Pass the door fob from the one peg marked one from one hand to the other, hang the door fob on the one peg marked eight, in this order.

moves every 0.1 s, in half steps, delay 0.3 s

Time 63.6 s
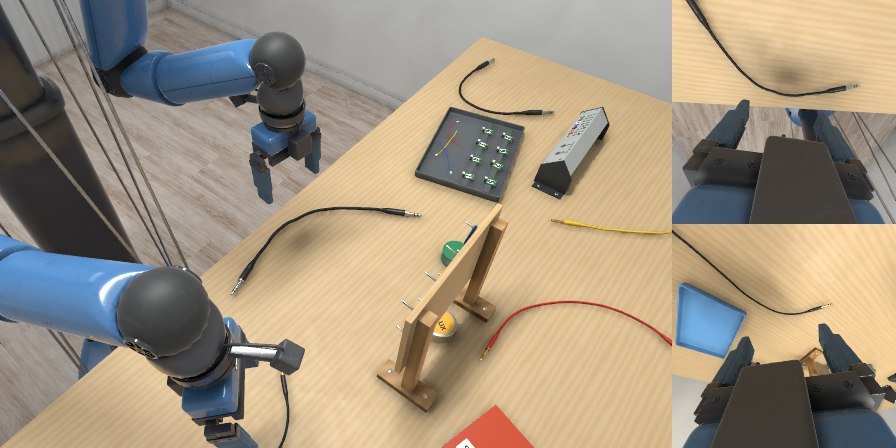C549 R472649308517599502490499599094e390610336 L479649404500600500429500430094e409614436

hold
B499502500
B497507500
B493515500
B490522500
B487528500
B485533500
B483537500
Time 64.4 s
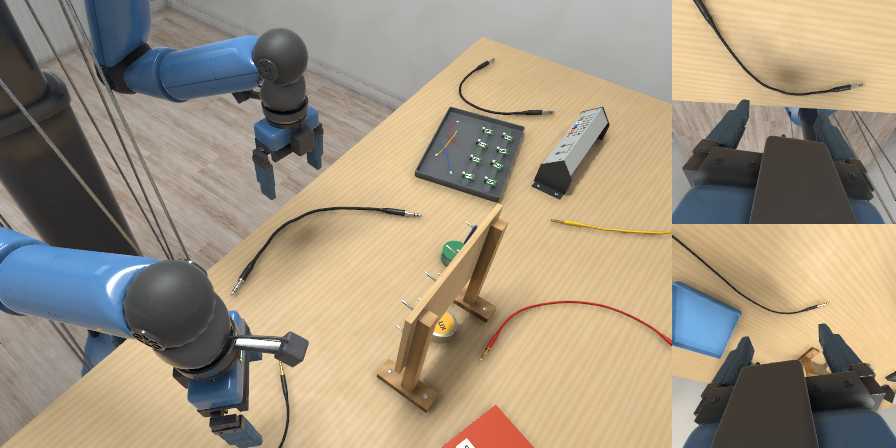C549 R473650312517598503490499599094e391611339 L480649408500600500429500430094e410614440

B482539500
B481541500
B481541500
B481541500
B482538500
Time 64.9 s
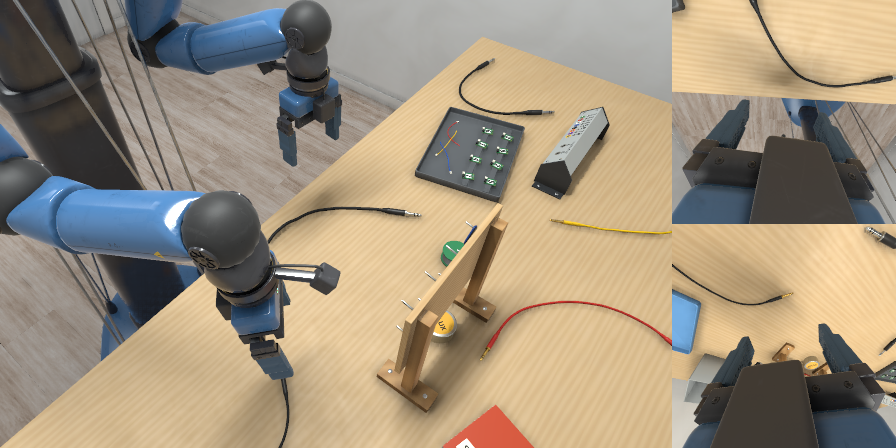C549 R482649334517599502490499599094e399611359 L488649429500600500429500430094e418614459

B484535500
B487530500
B489524500
B492517500
B495511500
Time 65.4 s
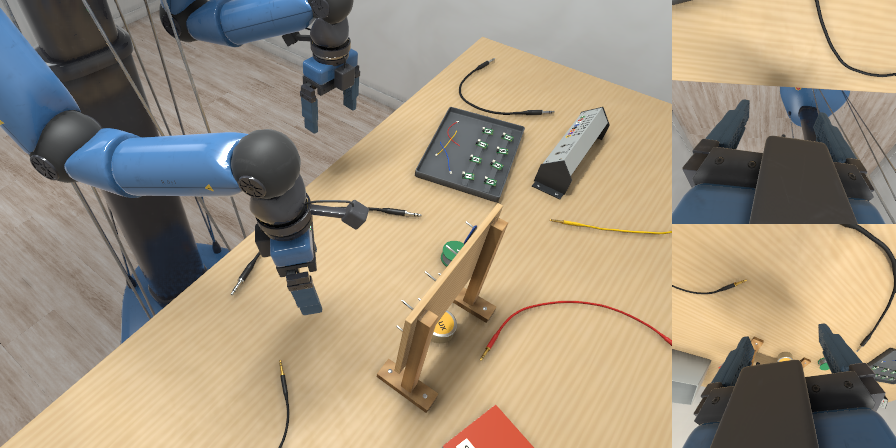C549 R490649356517599502490500599094e407611381 L496650452500600499429500430094e426614482

hold
hold
R498500497500498500462 L500498496500500500478
R500498496499490498500 L502498489499500498500
R500496496497478495500 L508498479498498497500
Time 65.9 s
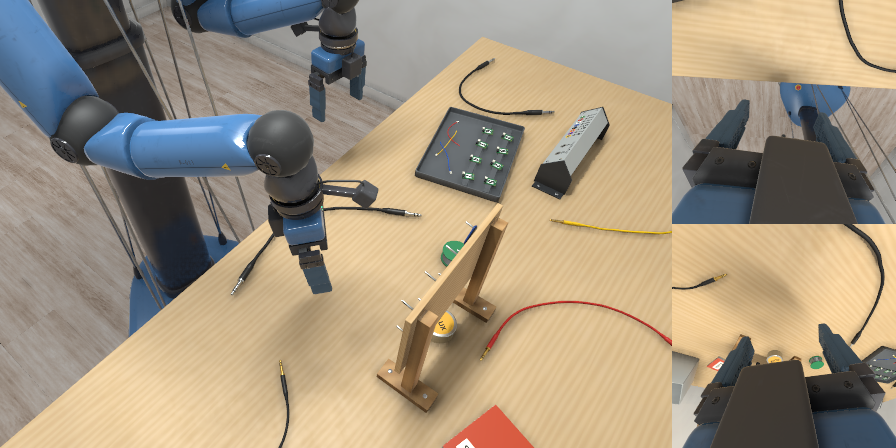C549 R493649363517599502490500599094e410610390 L499650459500600500429500430094e429614491

R497494492492456491500 L517496460493498493500
R497490488488436489500 L526492441491498489500
R496486479484422486500 L533490417490496488500
R494486473479412482500 L537488398489496486500
R493484471476408482500 L539488390486496485500
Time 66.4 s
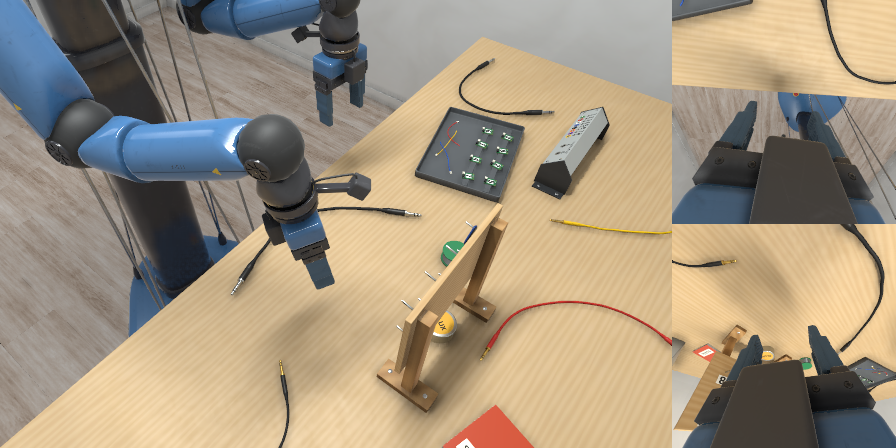C549 R492648361521598503465505593060e409611390 L502649451504600496430501429072e432614491

R493482471472408482500 L541486390486496485500
R492484472469410482500 L543486392486496485500
R493484474468410480500 L541486390486496485500
R493482474467412481500 L541484390486494485500
R492480472462412482500 L543484389485496484500
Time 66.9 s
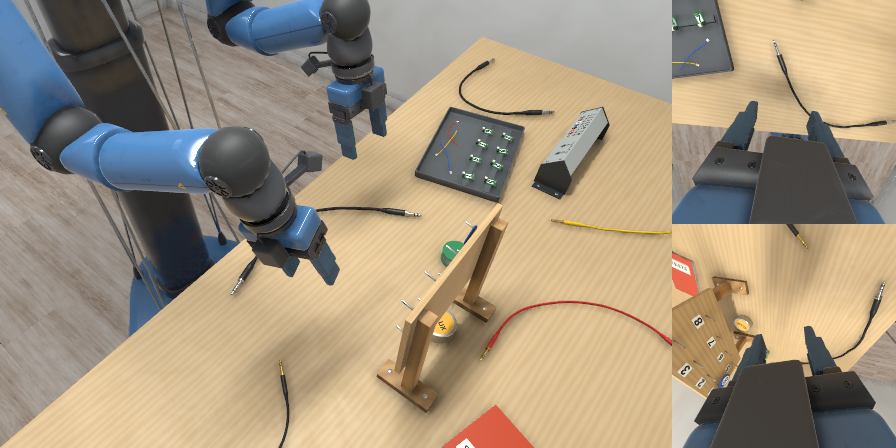C549 R490644353534594505410531532056e404612388 L513646423518597486433502426072e448617485

R493482471458412479500 L543484389485496484500
R493484471458414479500 L541486390486496485500
R491484475457418480500 L538486400486496485500
R494486480457424480500 L533486415486496485500
R496488486463440483500 L527488438488498489500
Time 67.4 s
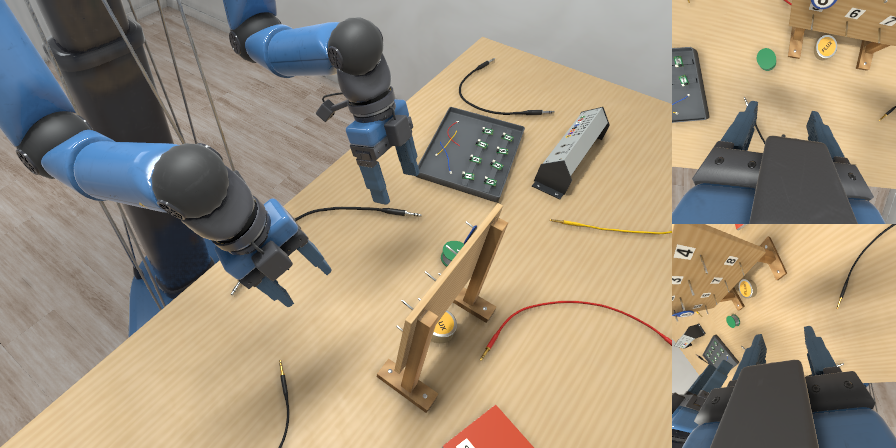C549 R489639346547588507429542443056e400613387 L525642392533591475437502423072e461617469

R498490489473456487500 L520492457490498492500
R500494496483474492500 L512496478
R499498498491488496500 L505498492498500497500
L502500499
hold
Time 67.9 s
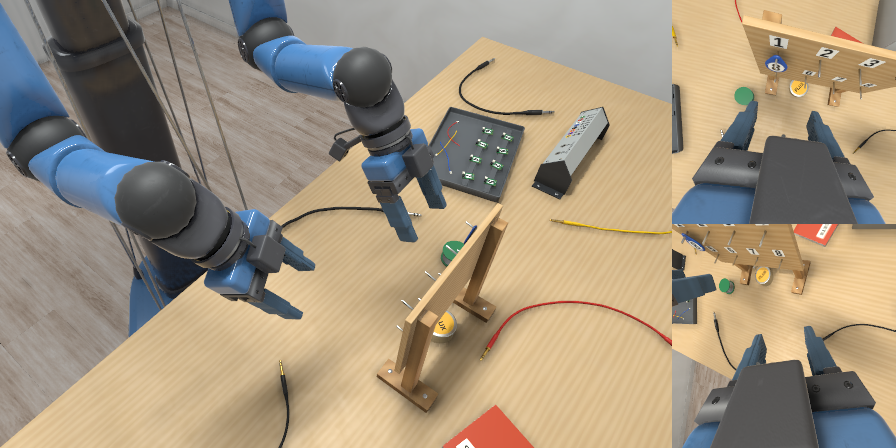C549 R487636341556582509481524405056e397614386 L532639373542585468439500421072e467614457

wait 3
L501500502
hold
L499498503
hold
hold
L518502498500500500476
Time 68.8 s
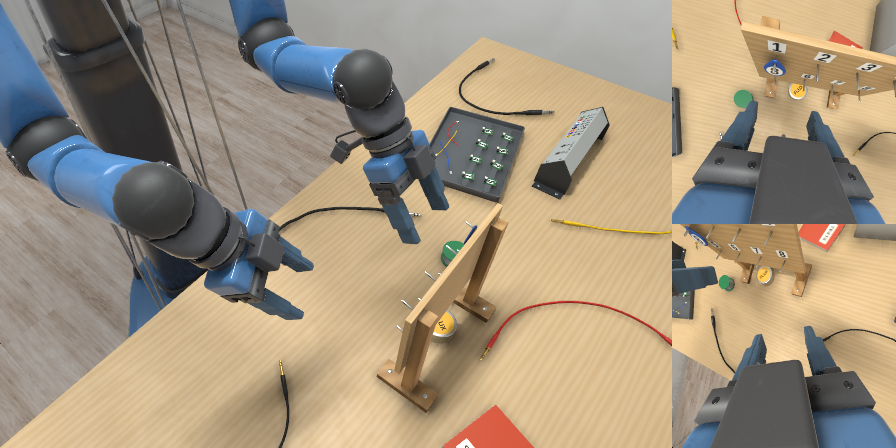C549 R487636341557582508484521404056e397614386 L533639373543584467439500421072e467614457

L538504497
L551506491
L556508483
L545508481500502500500
L530506483
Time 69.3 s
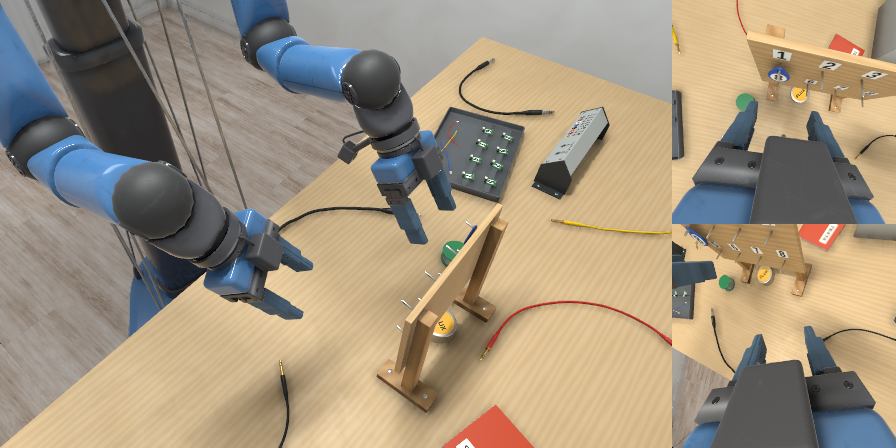C549 R487636341557582508484521404056e397614386 L537639373543584467439501421072e469613456

L515502490
L505500497
hold
hold
hold
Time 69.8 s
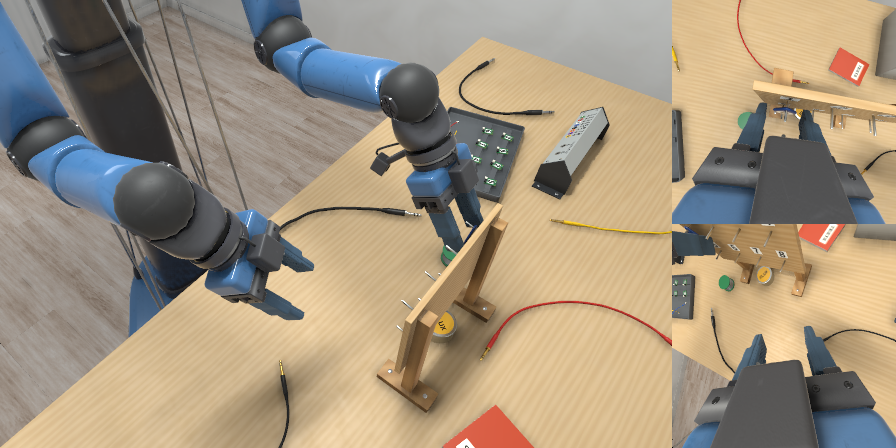C549 R487636341557582508484521404056e397614386 L547642368543584467438500421048e475610450

hold
L500500500498500501477
hold
hold
hold
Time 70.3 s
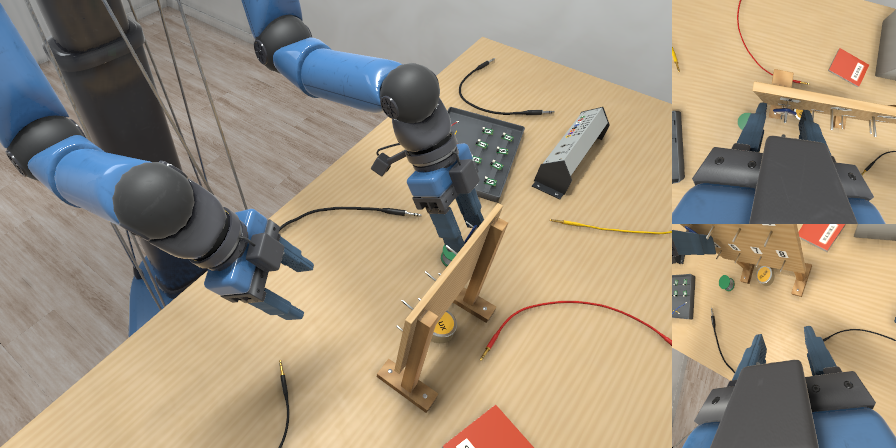C549 R487636341557582508484521404056e397614386 L547642368543584467438500421048e475610450

hold
hold
R501500502503500501500 L497498502
R502498503504500500500 L493494507500500500490
R503498505507500500500 L484492512
R505498508513498499500 L476492518
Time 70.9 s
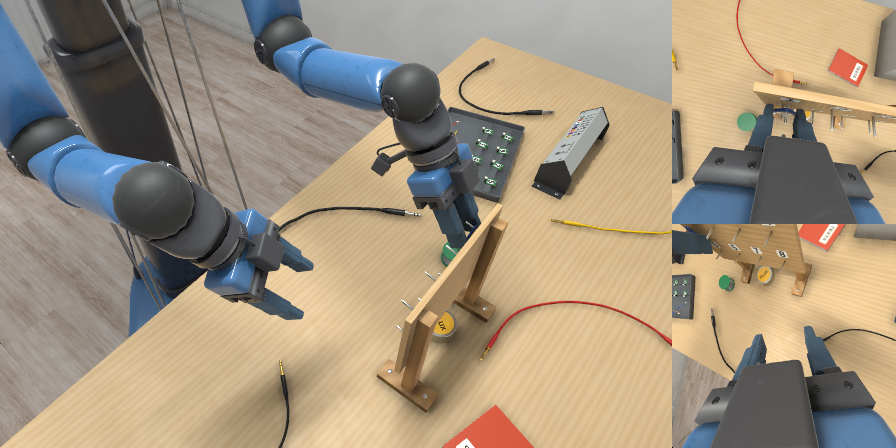C549 R487636341557582509484521404056e397614386 L547642368543584466438500421030e475610450

R508496512518498498500 L469490522500506500500
R508494516522498500500 L460488523501520502500
R510494520522498500500 L454490520500540504500
R514492522522500500500 L449492513497564507500
R517494527524498501500 L447494503492582505500
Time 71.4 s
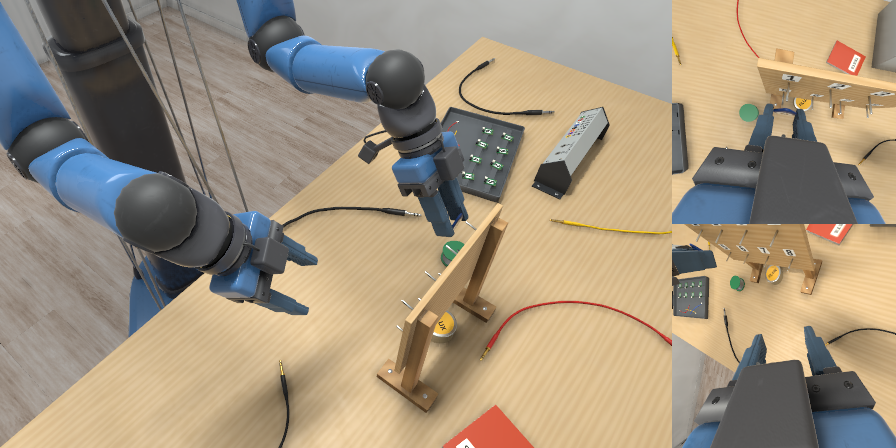C549 R489635343557580519485533407056e399613384 L541639373541584465435500424030e472612454

R521492529524498501500 L445496495485590502500
R522490531523498502500 L446496490478592500500
R522492534523498502500 L445498485471592495500
R523492535523498502500 L447498480461590492500
R523490535523498502500 L448498479456584490500
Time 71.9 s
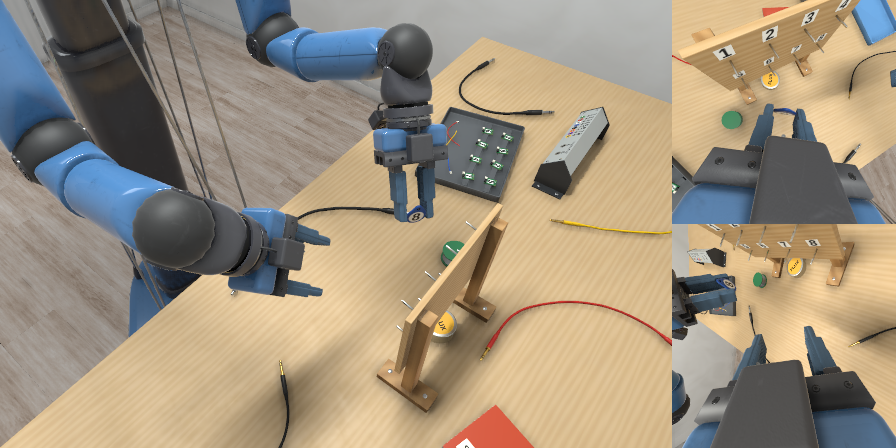C549 R493633350555574537485553416056e403611380 L526637374505581441402494484030e470615462

R522490534521496503500 L453498478448578488500
R520490532522496505500 L458500479440574488500
R517492527519498504500 L468500483440564488500
R515494519514498503500 L478498488443552489500
R509496513510498501500 L487498494457536492500
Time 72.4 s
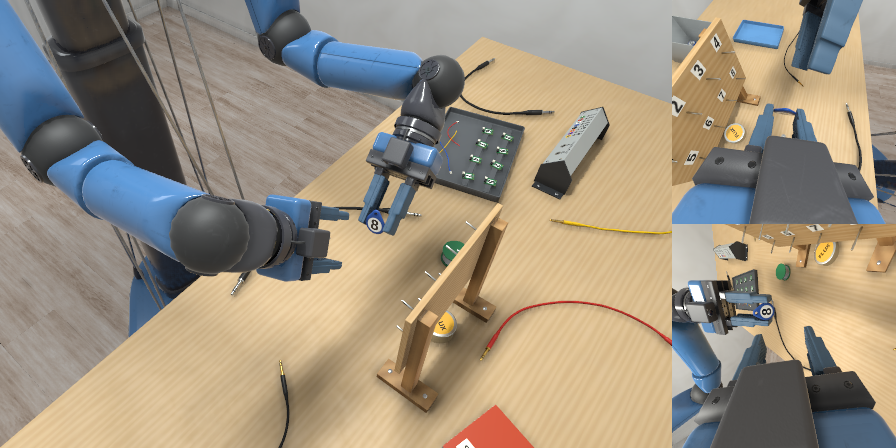C549 R500631360552566554485569429056e408609378 L512637368457554428421516559030e475614462

R503498508 L493500497475518495500
R500498504503500501500 L496500500491508496500
L497498502497502499500
hold
hold
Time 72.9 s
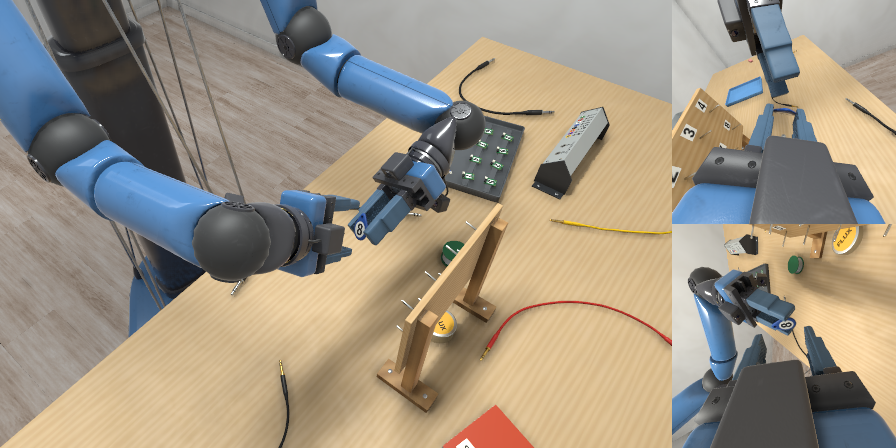C549 R502630364550561561485576436056e411607377 L508637366434530431448547571030e484609456

hold
R507510507
R515520516
R517524523
R517522523498500501500
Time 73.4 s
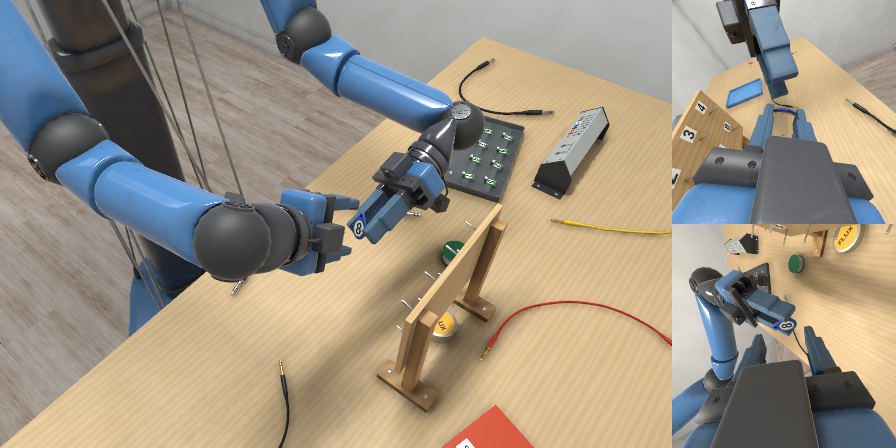C549 R503630364550561562484576437056e411607377 L507637366434530431448548571030e484609455

R512514516
R506506506
hold
hold
hold
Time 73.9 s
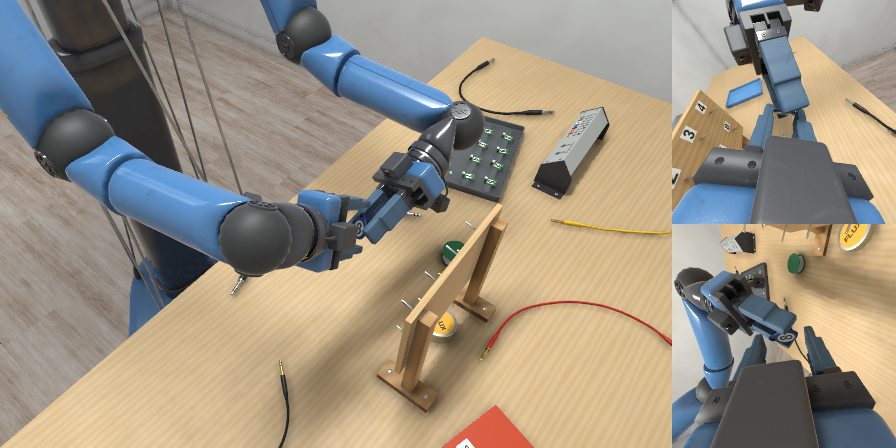C549 R507636369549562561484576436056e412607379 L507637366434530431448548571030e484609455

hold
hold
R499498503
hold
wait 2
R500500500500502500477
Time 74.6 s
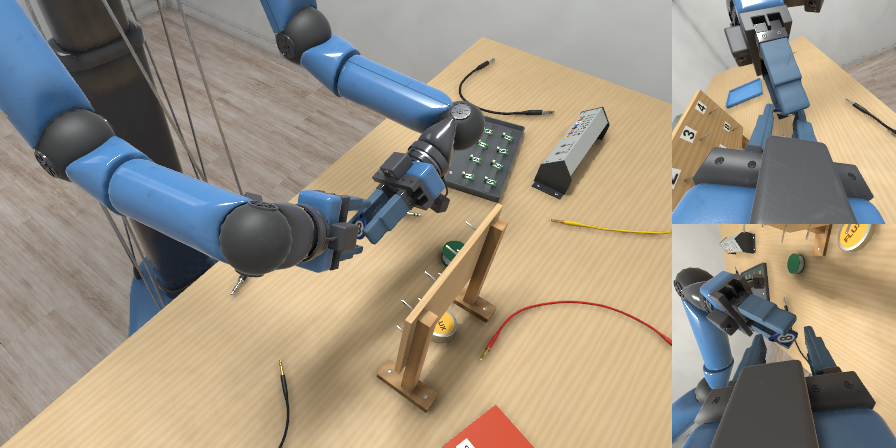C549 R507636370549562561484576436056e412607379 L507637366434530431448548571030e484609455

hold
hold
hold
hold
hold
hold
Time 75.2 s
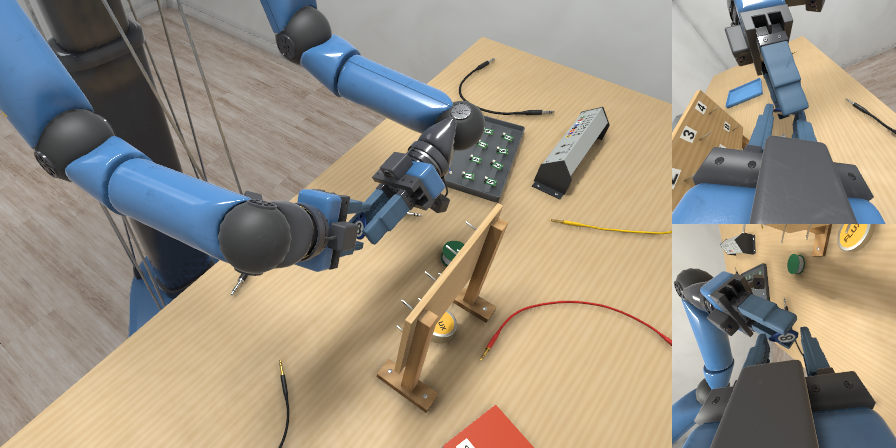C549 R507636370550562561483576437040e412607379 L507637366434530431448548571030e484609455

R500500500500500500490
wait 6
L500500500500500500522
hold
hold
hold
hold
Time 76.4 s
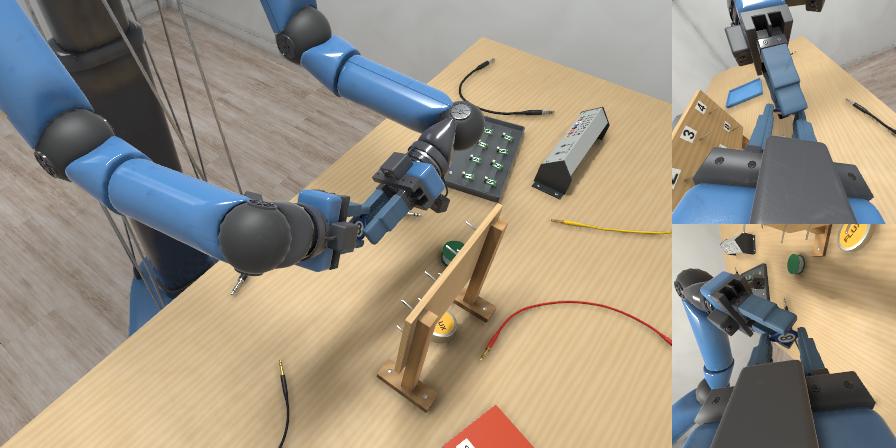C549 R507636370550562561484576437039e412607379 L507637366434530431448548571030e484609455

hold
R496496498 L502498503
R495494492 L508494509
R493500478502510499500 L516492518
R492510462505526497500 L523488525
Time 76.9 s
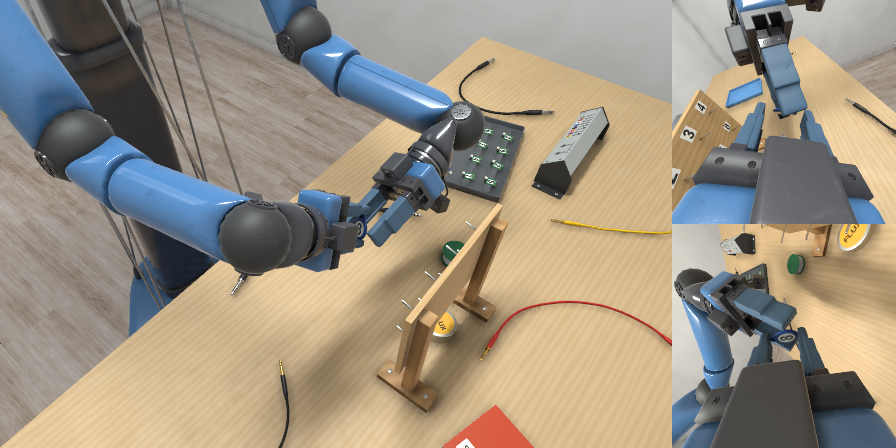C549 R507636370550562561483576437039e412607379 L507637366434530431448548571052e484609455

R498520452508544495500 L529486531512494500500
R507530444512560490500 L532486532532482501500
R513538442519570485500 L529488531547470503500
R519542445523570480500 L524490527555460505500
R524540449524568478500 L521492522557454504500
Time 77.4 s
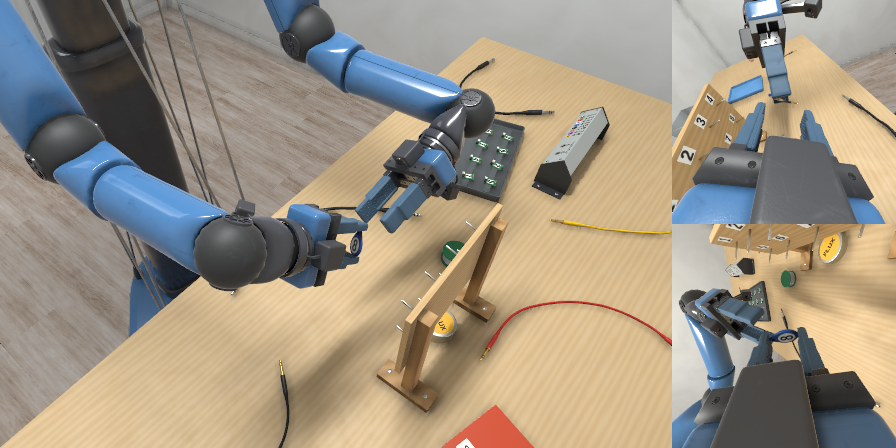C549 R506638362562559552473578444039e407610380 L513635371435533431446545571052e485609457

R531536452526566474500 L515494516554450503500
R532530458527560471500 L510496508544456502500
R529522467527552471500 L507500503527468502500
R523516476522544474500 L503500501515480502500
R518512484514530481500 L501500502507490500500
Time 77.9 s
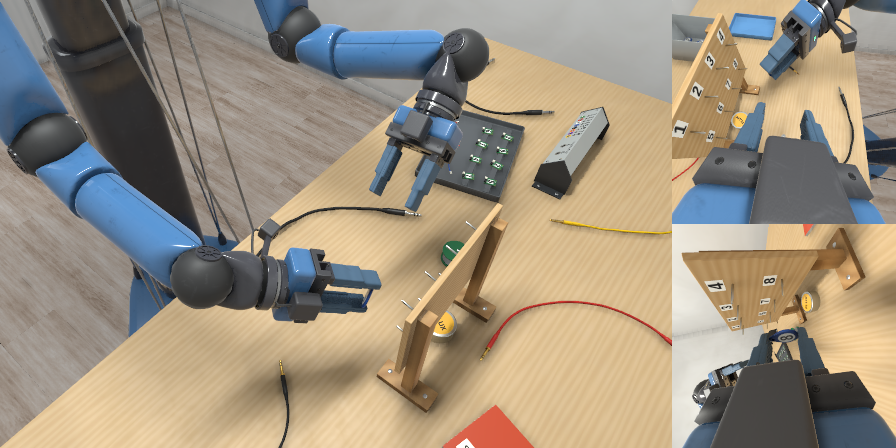C549 R512648347592536513466593485039e396615388 L520632379461565435419508558052e479612461

R514508489510516489500 L500500500502498499500
R508504495504508495500
hold
hold
L498498501
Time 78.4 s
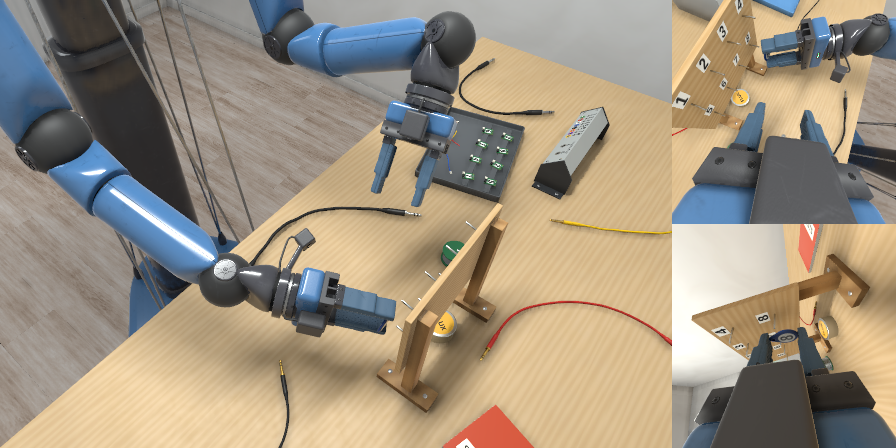C549 R518653340597517485484598511039e398614390 L521632379471574440410500543052e477613461

hold
hold
R502500499
R503500498
R505500497
R505502497
